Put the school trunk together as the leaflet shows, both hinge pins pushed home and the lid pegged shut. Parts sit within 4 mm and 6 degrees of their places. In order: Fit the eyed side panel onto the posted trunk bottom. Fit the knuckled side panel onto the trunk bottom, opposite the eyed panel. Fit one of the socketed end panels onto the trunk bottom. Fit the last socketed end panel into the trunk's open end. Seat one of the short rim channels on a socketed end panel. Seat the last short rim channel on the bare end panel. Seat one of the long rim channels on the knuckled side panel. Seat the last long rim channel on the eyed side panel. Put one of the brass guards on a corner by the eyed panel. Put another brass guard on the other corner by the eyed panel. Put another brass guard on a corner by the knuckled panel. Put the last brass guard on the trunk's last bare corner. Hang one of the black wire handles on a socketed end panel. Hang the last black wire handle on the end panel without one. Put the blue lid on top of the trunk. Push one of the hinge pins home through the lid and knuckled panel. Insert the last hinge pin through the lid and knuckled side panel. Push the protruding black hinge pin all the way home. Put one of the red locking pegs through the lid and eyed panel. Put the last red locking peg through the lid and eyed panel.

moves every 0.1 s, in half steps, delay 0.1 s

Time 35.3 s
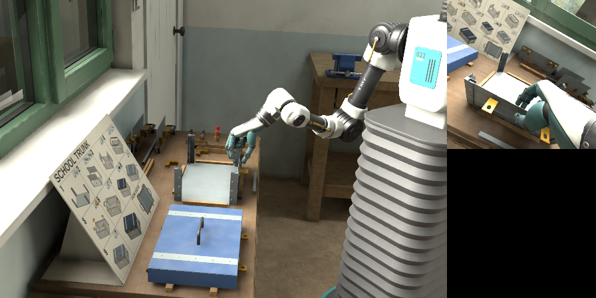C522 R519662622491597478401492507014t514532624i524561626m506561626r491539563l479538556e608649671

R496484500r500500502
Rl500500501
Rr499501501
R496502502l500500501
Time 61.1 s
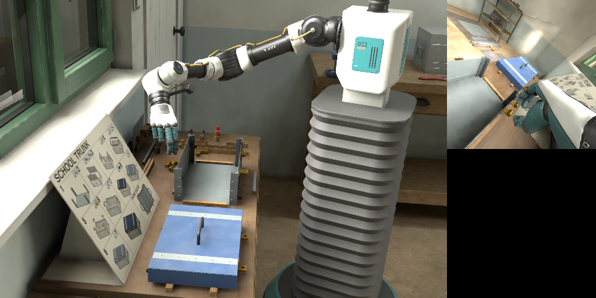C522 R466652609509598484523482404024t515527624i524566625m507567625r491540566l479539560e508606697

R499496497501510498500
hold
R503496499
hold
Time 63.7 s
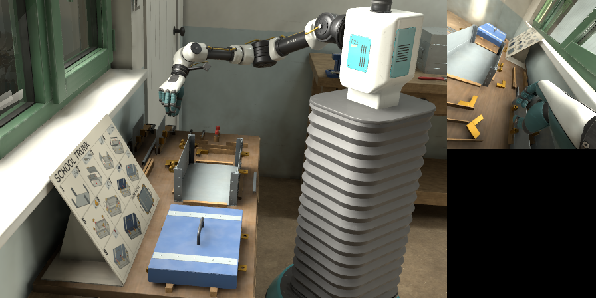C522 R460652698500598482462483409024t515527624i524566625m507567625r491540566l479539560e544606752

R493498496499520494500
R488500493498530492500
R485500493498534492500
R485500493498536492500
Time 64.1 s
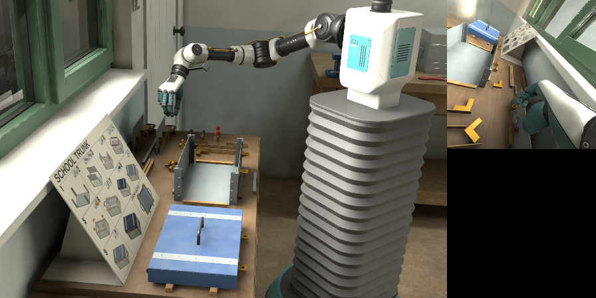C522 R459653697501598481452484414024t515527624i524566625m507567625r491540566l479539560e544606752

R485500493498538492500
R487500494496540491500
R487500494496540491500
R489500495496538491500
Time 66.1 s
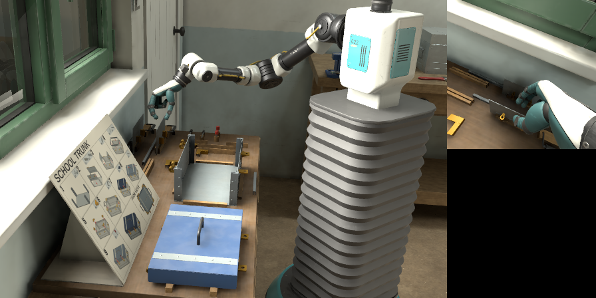C522 R449655694497594466400500507024t515527624i524566625m507567625r491540566l479539560e549623741

R503498499500500500500
hold
hold
hold
R500518500t500504500i500496500m500496500
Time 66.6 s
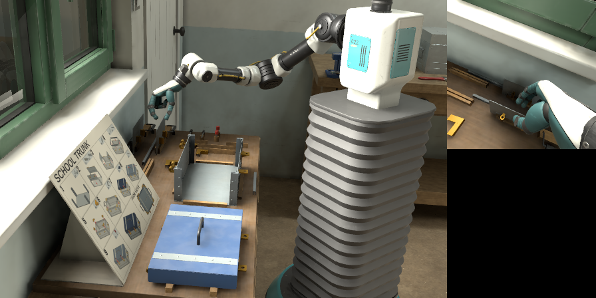C522 R449655694498594466400500508024t515527624i524566625m507567625r491540566l479539560e549623741

R500540500t501511498i499495499m499495499l500500499
R500548500t500503500i500497500m500496500l501500500
R501538498t501512496i499494498m500494498r499500499l500500499
R501520498t500497500i501501500m500501500r499500500l500500501
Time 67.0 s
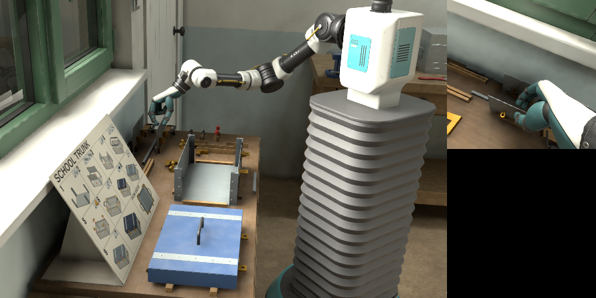C522 R448663695498594466400500507013t515534624i523562625m506562625r491540566l479539559e550626738

Rt500496501i501501501m500501501
Rr500500501
Rt500497501
hold
Rt500505500i500493499m500494499
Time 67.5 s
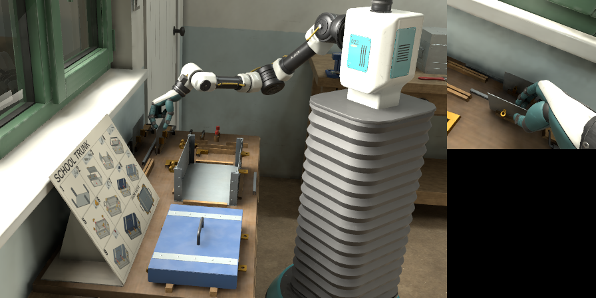C522 R448665694498594466400500508016t515531624i524563626m506562626r490540566l478539560e550627737

R503498499
R503500499i499494500m500494500
R503502499t500504500i499495500m500495500
Rt500504500i500495500m500495500
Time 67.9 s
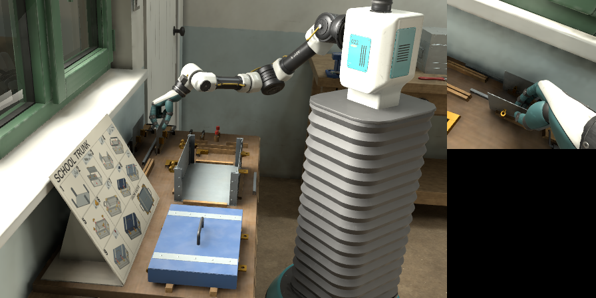C522 R448665694498594466400500508005t515536624i524556626m506556625r490540566l478539560e550627737

R501500498t500504500i500495500m500495500
Rt500504500m500499500
Rt500506498i499497499m500498499r500500499l501500499
Rt501512495i498495497m499495497r500500497l501500497
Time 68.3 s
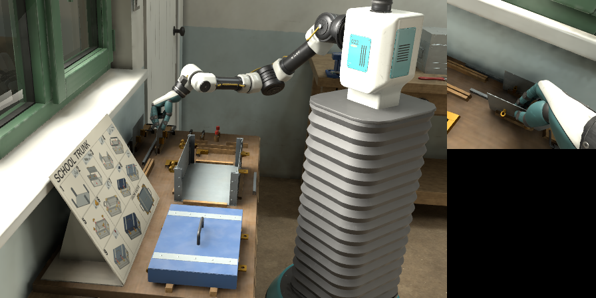C522 R448665694497594466400500507000t515538625i524552626m507553626r490540566l478539560e550628736

Rt502517493i498492496m499492496
R503496499i498492496r500500497l501500497
Ri498491497m499492496r500500497l501500497
Rt502516494
Rr500500497l500500498
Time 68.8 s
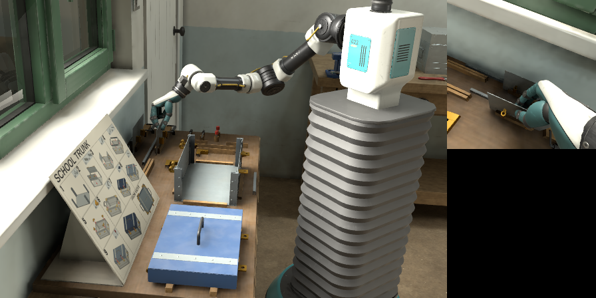C522 R448666694498594466400500508000t515540624i524552625m506552625r490540562l479539556e550628736

Rr500501497l500500498
hold
Rr500501497l500501498
Rt503517493r500498500l501499501
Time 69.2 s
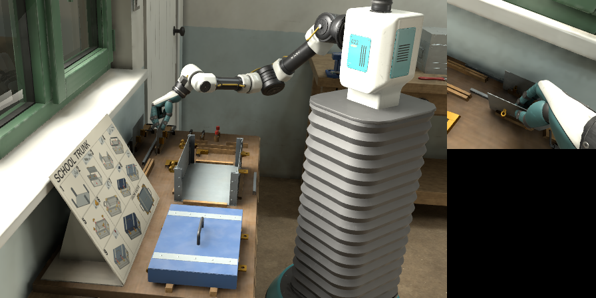C522 R448666694498594466400500508000t515540624i524552626m505552625r490541558l479539553e550628737

Rr500498500
hold
Rr500499500
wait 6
R503480499
R503464499
R504454498500496500500
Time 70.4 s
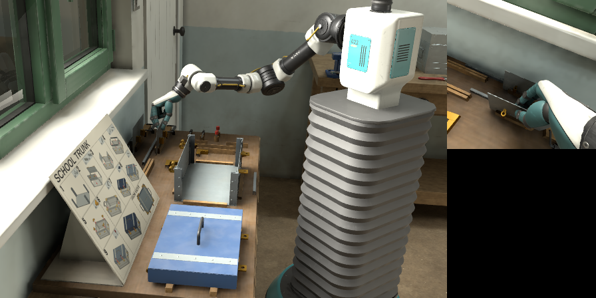C522 R448665694498594466400500508000t515540624i524552626m505552625r491538559l479538554e550628737

R507458497503492499500
R516464489504484500500
R526470481506474501500
R539472472507466500500
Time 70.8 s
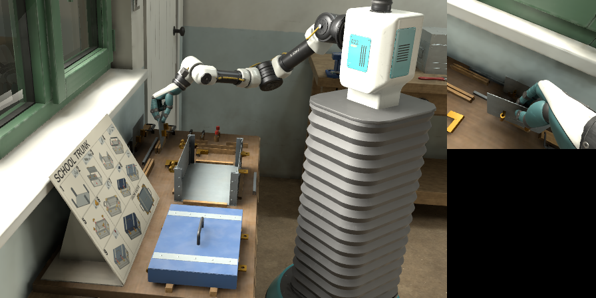C522 R449658694499594467400500503000t515540624i524552626m505552625r491538559l479538554e549624740

R543470468507460500500
R546468467507458500500
R546468467507456500500
R545466469507456500500
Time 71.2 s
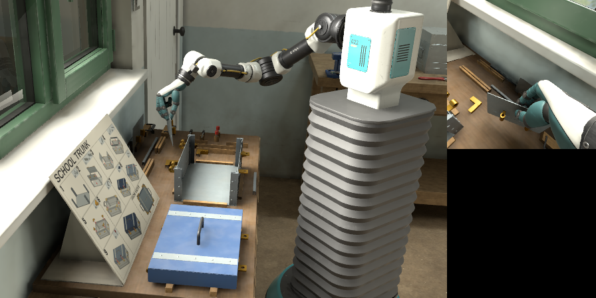C522 R457653688506596472402500478000t515540624i524552626m505552625r491538559l479538554e549620745

R546466467504456500500
R546464467504458500500
R548466469503458499500
R548466469501456498500
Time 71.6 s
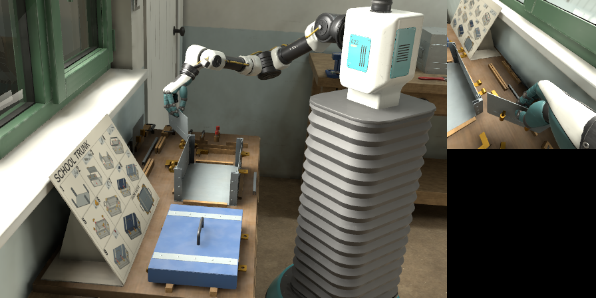C522 R465648683513597479413501452000t515540624i524552626m505552625r491538559l479538554e547615748

R548468469501456498500
R549468467500456500500
R551468468498456499500
R551468468497458498500
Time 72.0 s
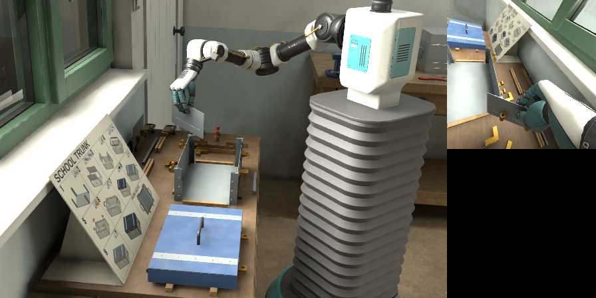C522 R476641676519597485433502426000t515540624i524552626m505552625r491538559l479538554e545611749

R553470467497458498500
R555472464497456498500
R554474463497456498500
R553478460494458499500
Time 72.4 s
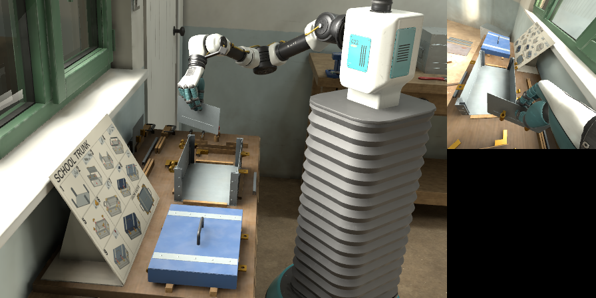C522 R485637671523597489453501412000t515540624i524552626m505552625r491538559l479538554e543612747

R554482458494460499500
R549486460494464499500
R544490464494468499500
R532494471494476499500
